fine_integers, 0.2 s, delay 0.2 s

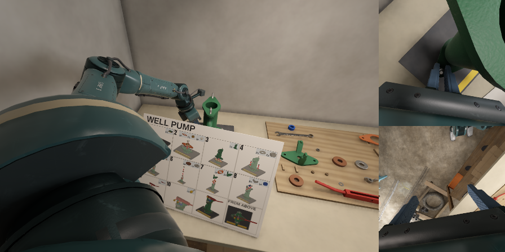R 357 -382 429, 0 0 -100, 0 100 0, 110. L 484 571 79, 40 -10 -91, -24 -97 0, 12. Base. Head 54 40. Camera 79 69 616, 45 62 -64, 81 -58 0
35680,-38198,42876,8,-31415,1,11000,48441,57087,7916,30043,-3605,6431,1191,0,0,0,9489,7002

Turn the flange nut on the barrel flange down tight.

35669,-38228,42865,8,-31416,-3,11000,48344,56939,7919,29109,-6802,6134,24,-10,-2,-1,9474,6995
